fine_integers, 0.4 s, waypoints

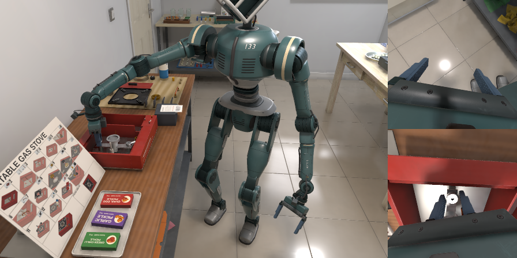R 576 -439 864, 0 -1 -100, -72 -69 0, 33. L 224 370 469, 51 -17 -84, -35 -94 -2, 110. Base. Camera 1271 522 1618, -71 -46 -53, -54 84 -1
57611,-43942,86377,28835,-12352,60,3328,22369,37005,46876,28984,-5260,8476,11000,0,0,0

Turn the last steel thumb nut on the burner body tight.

57612,-43943,86377,28960,-12062,52,28,22357,37009,46875,28985,-5261,8473,11000,-16,-9,0
